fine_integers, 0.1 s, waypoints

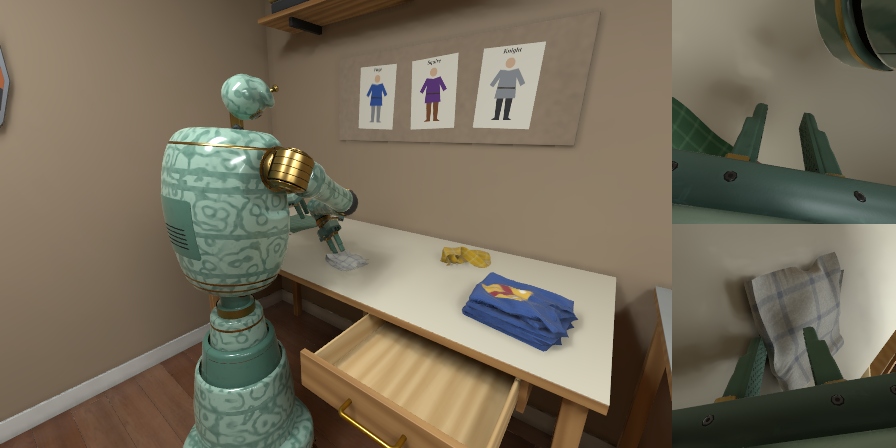R 444 -80 829, -8 -64 -76, -10 -76 65, 39. L 480 159 940, 34 -16 -93, -91 -31 -27, 34. Base. Camera -503 -886 1320, 72 63 -29, 65 -76 -1
44421,-7952,82917,24356,-1567,-518,3931,48046,15870,94015,-24208,18004,-5748,3388,0,0,0

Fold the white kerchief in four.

44571,-7204,82296,24355,-1568,-519,1131,48053,15811,93981,-24206,18004,-5748,3388,19,12,0
